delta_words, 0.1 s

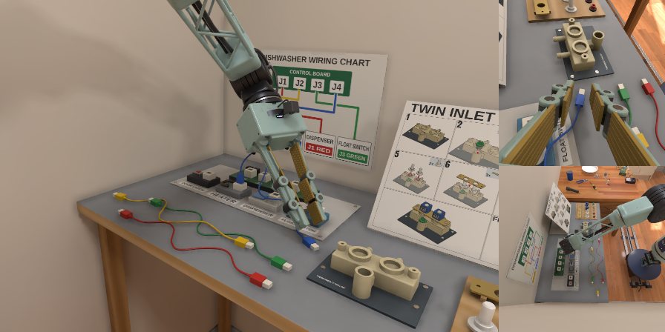R 123 316 626, 35 72 -59, -86 0 -51, 31. Base. Camera 379, 1 33 94, 100 -3 0

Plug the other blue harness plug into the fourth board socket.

R down 7 near 2 tipnear 1 tipright 1 B500500500
